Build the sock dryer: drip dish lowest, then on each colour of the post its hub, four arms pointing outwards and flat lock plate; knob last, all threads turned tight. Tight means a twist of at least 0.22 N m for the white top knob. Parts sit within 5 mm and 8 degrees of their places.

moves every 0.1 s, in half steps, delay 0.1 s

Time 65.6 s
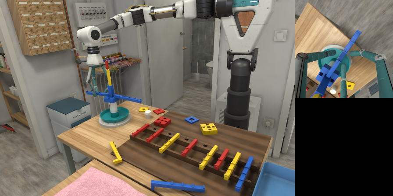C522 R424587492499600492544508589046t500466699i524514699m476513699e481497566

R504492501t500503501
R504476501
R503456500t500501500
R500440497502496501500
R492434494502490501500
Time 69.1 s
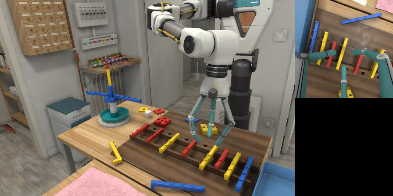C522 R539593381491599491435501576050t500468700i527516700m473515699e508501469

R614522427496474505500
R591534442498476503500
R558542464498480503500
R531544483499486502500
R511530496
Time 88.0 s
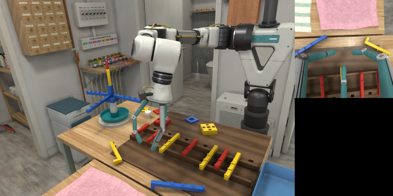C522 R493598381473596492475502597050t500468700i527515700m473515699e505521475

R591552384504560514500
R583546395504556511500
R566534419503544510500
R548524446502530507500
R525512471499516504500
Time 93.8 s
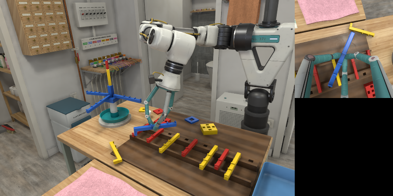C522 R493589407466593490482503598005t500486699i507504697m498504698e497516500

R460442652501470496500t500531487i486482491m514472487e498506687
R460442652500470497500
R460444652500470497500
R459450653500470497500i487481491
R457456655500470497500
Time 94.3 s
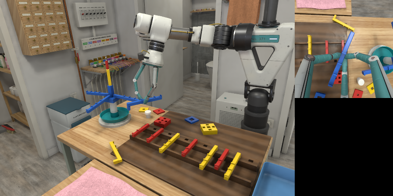C522 R484577439471594482461505592005t500485699i507503697m498504698e497518540

R458464657500470497500
R458472657502468497500
R458482657502468497500i488480492m513473488
R455490658501468498500
R452496655500470497500e577556596
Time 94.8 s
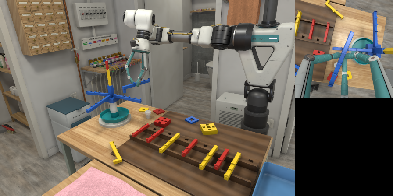C522 R474570472478595476441507580005t500485699i507503697m498504698e509528572

R446496646500470497500e565548576
R436500620502472497500e541532545
R426502587501476498500e516514515
R434516552501480498500
R453538521501484498500
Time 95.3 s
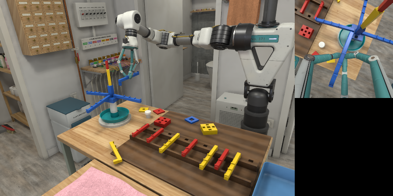C522 R462570501486595472425509566005t500485699i507503697m498504698e520537587

R471550495502488501500
R482548478502492501500
R485530473t500532486i488479491m512474488
hold
R499502492
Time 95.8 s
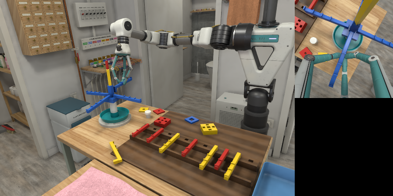C522 R454580500489595471420509559005t500485699i507503697m498504698e519536585

hold
hold
hold
R502500501498504499500
R500502503498506499500
R500504503
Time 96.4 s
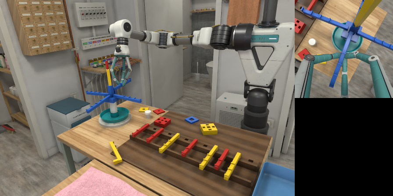C522 R453580500489595471420509560005t500485699i508503697m498504698e519536585

R502504501
R503504500
R503506500i488480491m511474489
R503510500
R504512501
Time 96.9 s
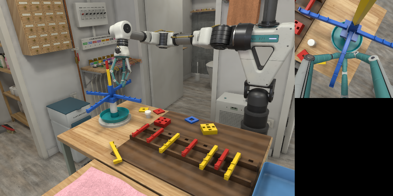C522 R453582500489595471421510561005t500485699i508503697m498504698e519536585

R504516501
R504516501
R503518500
R503516500
hold
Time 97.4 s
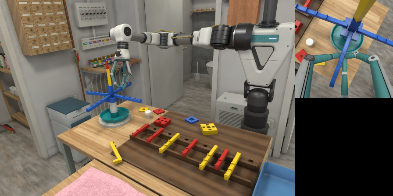C522 R453586500489595471421510561005t500485699i508503697m498504698e520537586

hold
R504498501
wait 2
R503496500t500517494i493490496m507490496
Rt500501500i499500500m500500501
Rt500499500i501500500m499500500
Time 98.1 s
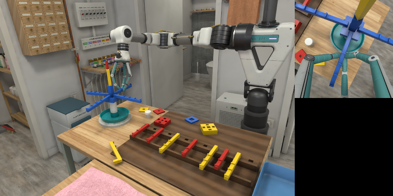C522 R453587500489595471421510561006t500485699i508503697m498504698e520537586

Rt500498500i501500500m498500500
Rt500498500i502500500m498500499
Rt500498500i503501500m497500500
Rt500492500i510506501m486506501
Rt500486500i514509501m480509501
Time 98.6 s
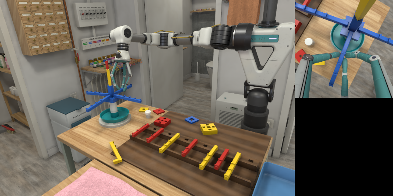C522 R453587500489595471421510561017t500479699i512505698m493507698e520537586

Rt500487500i514510502m481509501
Rt500494500m488505500
Rt500501500
R504486501t500502500i502501500m498501500
R504476501
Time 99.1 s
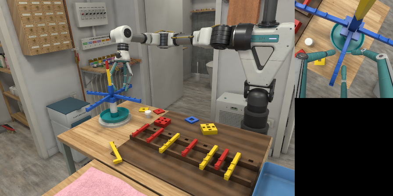C522 R453587500489595471421510561049t500469699i526515700m473515699e520537586

R503466500
R503466500
R503474500
hold
hold
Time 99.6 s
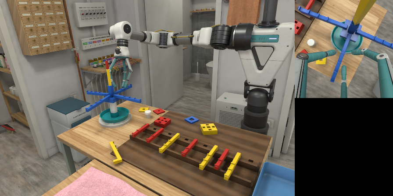C522 R453582500489595471421510561050t500469699i527515700m473516699e519536585

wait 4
R503498500e500494500
Re502484501
Re503476502
R504498501e503468505
R504500501500500500500e505464507
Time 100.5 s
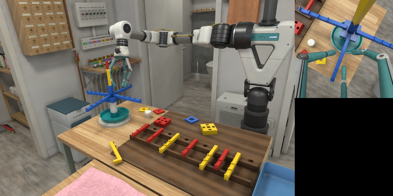C522 R453582500489595471421510561050t500469699i527515700m473516699e519534586

Re505460507
Re505458504
Re503454505
Re505454504
Re503450505
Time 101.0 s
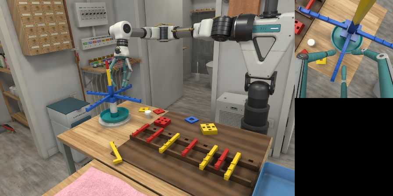C522 R453582500489595471421510561050t500469699i527515700m473516699e520525587

Re503452502
Re503448502
Re502446501
Re500442500
Re498442499
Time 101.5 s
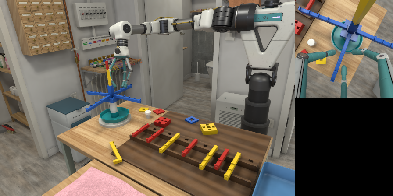C522 R453582500489595471421510561050t500469699i527515700m473516699e521512588

R503496500e498444499
R504496501e497452498
Re497458498
Re497466495
R503494500e497470498
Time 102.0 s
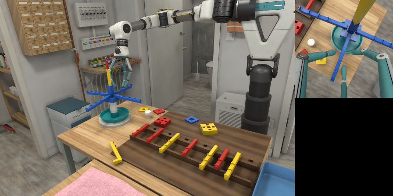C522 R453582500489595471421510561050t500469699i527515700m473516699e521502587

Re497478495
hold
hold
hold
hold
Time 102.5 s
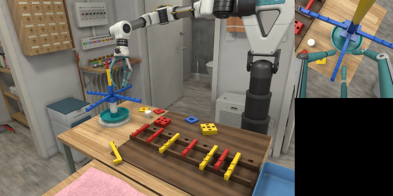C522 R453582500489595471421510561050t500469699i527515700m473516699e520499587

R507480498501508498500
R514466496504520498500
R533460488507532495500
R554464479509542495500
R579476468512548491500
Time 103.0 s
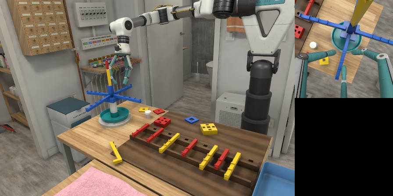C522 R457577499487596476432509573050t500469699i527515700m473516699e520498587

R598486460513554490500
R610496454513560487500
R617504452511564486500
R621514453508566483500
R621524453506568482500
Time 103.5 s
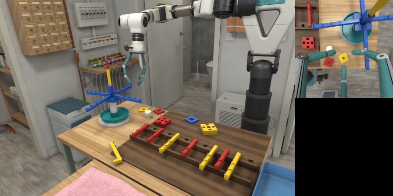C522 R479577490488599490470506595050t500469699i527515700m473516699e516496582

R624534452505572481500
R624544452505574481500
R624554452503574480500e464490446
R623562454500574477500e466494446
R623564454497574478500e471496449
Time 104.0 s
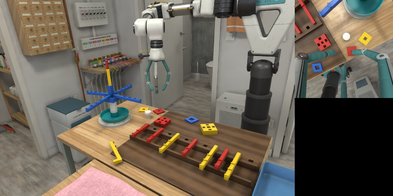C522 R505587481499600496523504597050t500469699i527515700m473516699e508493570

R623568457494574478500e474502449
R622566458493574479500
R619564459492574481500
R612560464490568484500
R603552466488562486500
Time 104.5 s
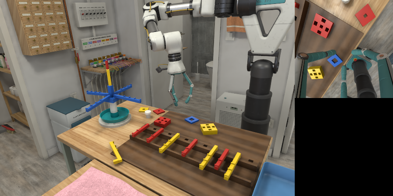C522 R529600472509599491566501575050t500469699i527515700m473516699e503494559

R581540475490548490500
R559528483493534492500
R533514490497520495500
R517506495
hold
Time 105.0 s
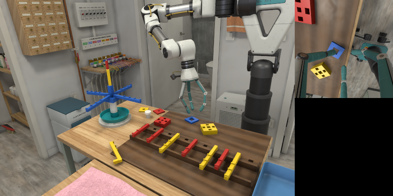C522 R543608467512598482585499552050t500469699i527515700m473516699e501498551

hold
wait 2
Rt500487500i490495500m509494500
Rt500482502
Rt500482501m508495500
Rt500481500i497498500
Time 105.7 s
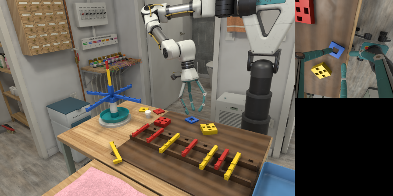C522 R543608467512598482585499552048t500451701i518511700m482510699e501498551

Rt500481499
Rt500482499
Rt500489499
hold
hold
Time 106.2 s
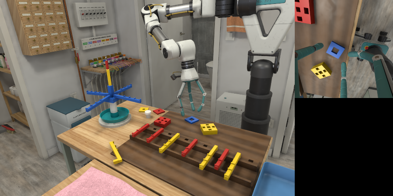C522 R543608467512598482585499552061t500429699i517510700m482510699e501498552

R503516500499500502500t500503500i498498500m502499500
R503532500t500506500i496497500m504498500
R503544500499500502500i496497500e496508486
R501542498t500506500i495498500m504498500
R503528500t500506500i495498500m504498500
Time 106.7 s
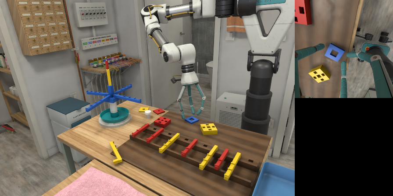C522 R543614467511598481585500552051t500435699i513507700m486508699e500499548

R503514500t500506500i495498500m504498500
Rt500506500i496497500m504498500
Rt500505500i497498500m504498500
Rt500505500i497498500m504498500
Rt500505500i497498500m504498500
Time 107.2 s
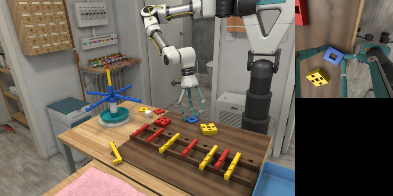C522 R543616467511598481585500552036t500443699i506504699m492505699e500500547

Rt500505500i498498501m504498500
Rt500500501i497498501m504498500
Rt500505500i496497499m505497498
Rt500517499i484490492m518490491
Rt500528496i473483484m529483483
Rt500531495i469481480m533481480
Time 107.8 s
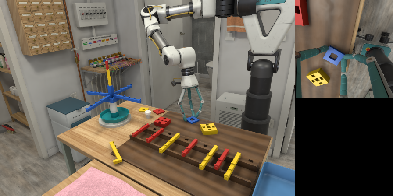C522 R543616467511598481585500552030t500446700i504503699m495503699e500500547

Rt500532495i468481481m533481481
Rt500531495
R504498501
R504488501
R504468501
